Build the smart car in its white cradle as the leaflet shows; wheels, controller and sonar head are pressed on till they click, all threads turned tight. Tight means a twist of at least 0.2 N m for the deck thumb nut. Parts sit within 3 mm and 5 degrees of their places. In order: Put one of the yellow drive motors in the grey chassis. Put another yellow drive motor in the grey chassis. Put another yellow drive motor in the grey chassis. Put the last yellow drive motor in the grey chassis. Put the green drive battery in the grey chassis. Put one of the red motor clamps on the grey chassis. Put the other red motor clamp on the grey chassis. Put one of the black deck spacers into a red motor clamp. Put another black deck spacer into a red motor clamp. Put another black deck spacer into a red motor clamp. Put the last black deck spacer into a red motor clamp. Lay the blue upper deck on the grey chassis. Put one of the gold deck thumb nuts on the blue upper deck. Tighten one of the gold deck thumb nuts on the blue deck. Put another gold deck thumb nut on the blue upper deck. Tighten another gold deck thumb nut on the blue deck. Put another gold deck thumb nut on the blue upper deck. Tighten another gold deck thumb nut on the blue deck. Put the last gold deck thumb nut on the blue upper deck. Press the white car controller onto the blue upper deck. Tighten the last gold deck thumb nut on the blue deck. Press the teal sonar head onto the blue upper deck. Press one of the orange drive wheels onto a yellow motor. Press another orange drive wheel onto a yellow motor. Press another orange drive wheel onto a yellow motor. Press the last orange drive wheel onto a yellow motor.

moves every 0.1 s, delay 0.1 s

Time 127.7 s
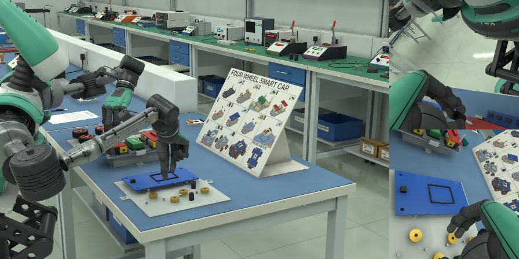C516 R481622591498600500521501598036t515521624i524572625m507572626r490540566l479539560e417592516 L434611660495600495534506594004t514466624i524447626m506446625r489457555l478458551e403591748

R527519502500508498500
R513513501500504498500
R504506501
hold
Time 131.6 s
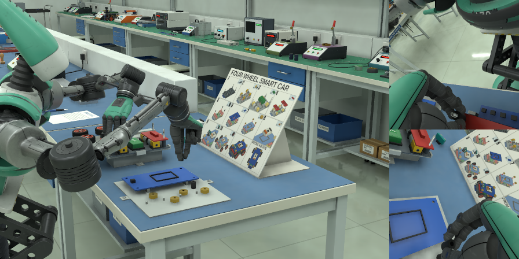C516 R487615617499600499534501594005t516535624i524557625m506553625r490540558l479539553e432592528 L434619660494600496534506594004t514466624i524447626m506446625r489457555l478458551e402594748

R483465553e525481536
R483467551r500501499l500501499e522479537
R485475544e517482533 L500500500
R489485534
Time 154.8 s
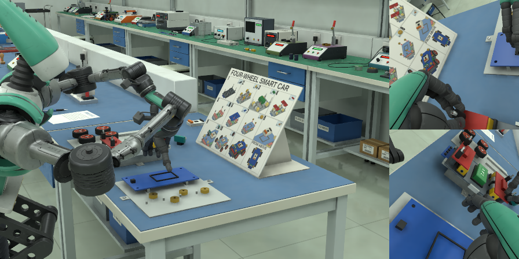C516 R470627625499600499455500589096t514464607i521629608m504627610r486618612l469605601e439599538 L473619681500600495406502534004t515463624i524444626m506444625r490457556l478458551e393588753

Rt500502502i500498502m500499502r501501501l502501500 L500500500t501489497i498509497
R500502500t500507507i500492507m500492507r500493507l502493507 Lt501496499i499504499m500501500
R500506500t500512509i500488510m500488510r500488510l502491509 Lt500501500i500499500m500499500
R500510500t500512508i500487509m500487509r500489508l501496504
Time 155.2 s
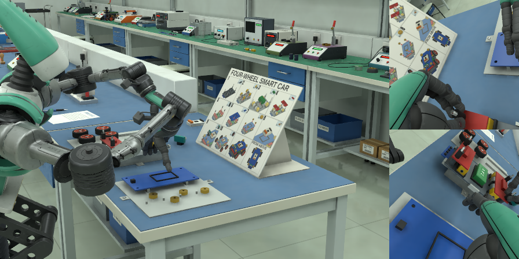C516 R470627625499600499455500589096t515466609i521627610m504628611r487627609l471618591e439599538 L473619681500600495406502534005t515464625i524444626m506444625r490457556l478458551e393588753

R500514499t500509505i500494504m500494504l500497502 L500500500500501500500t500501500i500498500m500498500
R500516500t500502502i500499500m500500499l500499501 L500495500t500502500i500498500m500497500
R500516500t500496498i500498501m500499500 L499489500t500504500i500495500m500495500
R500514500t500495497m500498502 L499478500t500505500i500494500m500494500r500501502l500501501
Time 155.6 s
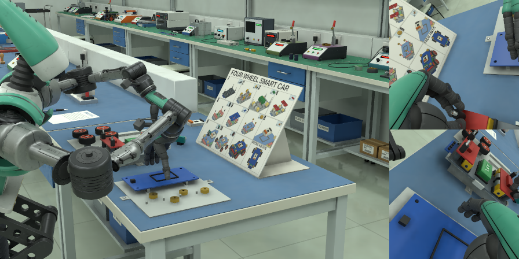C516 R470633624499600499455500589096t515478618i521616618m504617619r487616617l472612596e438601537 L473619681500600495406502535009t515466625i524441626m506442625r490457556l478458551e393588753

R499512499t500501500 L499468501i500496500r500502506l501502505
R499508500t500504502 L500463507m500498500r500502504
R500505500t500504502i500502499 L500465517501499500500r500503504e496487501
Rt500504501i500498501m500498500 L500475533r500502504l501501503e485490506
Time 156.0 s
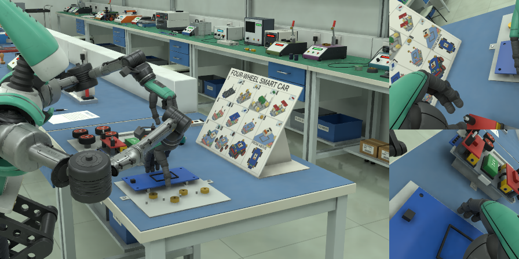C516 R470638624499600499455500589096t515477617i521614619m504615621r487616617l472612597e438603537 L473608682500600495406502535019t515470625i524436626m506436625r490459560l479460555e395584753

R500501500t500499500i500500501m500500499 L500486548502499500500
Rt500501501i500501500m500499500 L500494559502500500500l500500502
Rt500499500i500501500m500501500 L500498564502500501500r500499501l500500502
L500501564502499501500r500499501
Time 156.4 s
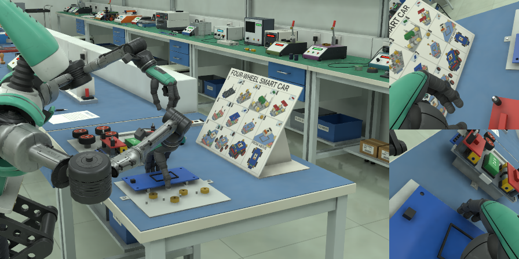C516 R470638625499600499455500589096t515479618i521614619m504614620r487616617l472612597e438603537 L473601699501600497406502534019t515471625i524436626m506436625r491461564l479461558e387583756

L500502562r500499501l500500501
L500508551502500500500
L500514538502500500500r499500501
L500516520
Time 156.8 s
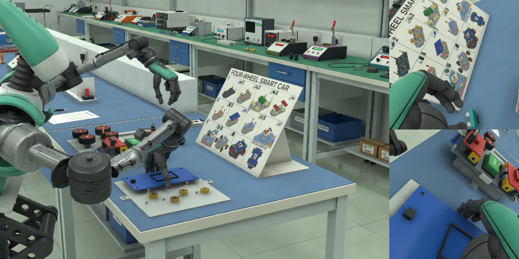C516 R470638624499600499455500589096t515479618i521615619m504615620r487616617l472612597e438603537 L473601722500600498406500533019t515471625i524436626m506436625r491460565l479461559e378585759

L500514509
L500508501
hold
L499500499
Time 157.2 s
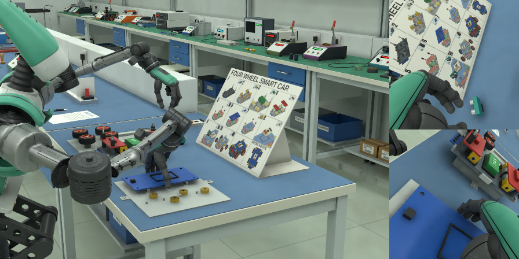C516 R470638624499600499455500589096t515479618i521615619m504615620r487616617l472612597e438603537 L473608729500600500406500533019t515471625i524436626m506436625r490460566l479461559e375587760

hold
hold
Rt500504502i500494503m500496502r500495503l500496503
Ri500494504m500495503
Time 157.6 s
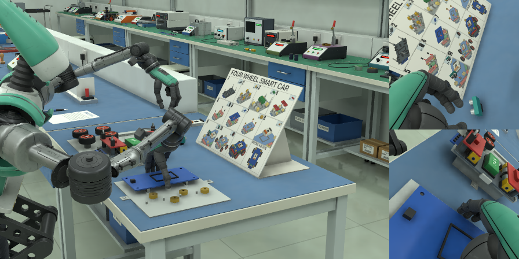C516 R470638625499600499455500589096t515479618i521614619m504615620r487615617l472612597e438603537 L473608729500600500406500533019t515471625i524436626m506436625r490460566l479461559e375587760

R499499500t500505503i500494503r500495503l500496503
Rt500504502i500497501m500496502r500495503l500493504
Rt500501501i500499500m500495502r500495502l500494504
Rt500500499r500494501
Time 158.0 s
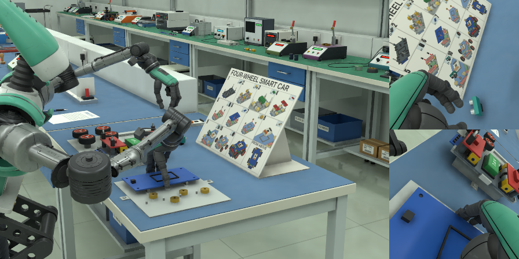C516 R470638625499600500455500589096t515482620i521608623m504609624r488608621l472604602e438603537 L473608729500600500406500533019t515471625i524436626m506436625r490460566l479461559e375587760

Rm500496501r500495500
Rm500496501r500499500l500498501
Rm500494500r500501500l500497502
Rt500501500m500499500
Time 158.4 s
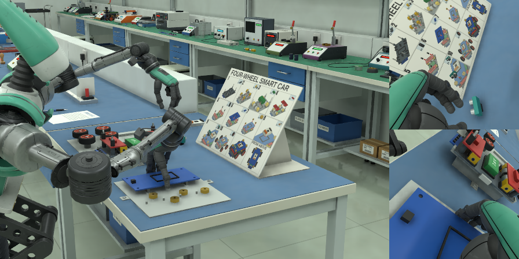C516 R470638625499600500455500589096t515480619i521608623m504604625r488605621l472601604e438603537 L473608729500600500406500533019t515471625i524436626m506436625r490460566l479461559e375587760

R500494500t500506502i500496502r500498500
R499486501t500511504i500493503m500498501r500498501
R497472506t500515505i500491503m500495501r500497501e505487504
R494460512t499512504m500494501e509483509
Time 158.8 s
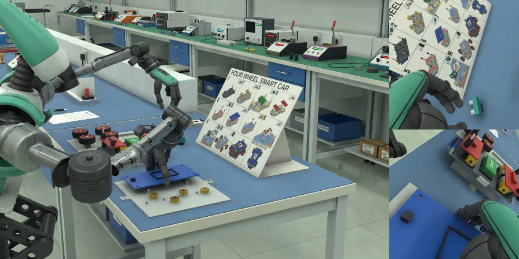C516 R470636625499600499455500589096t516482620i521607624m504605625r488605621l472599605e438603537 L473608729500600500406500533019t515471625i524436626m506436625r490460566l479461559e375587760

R490448520t498512503e513480516
R487444526e515480522
R485444531t498511502e516477527
R483449535e515476531
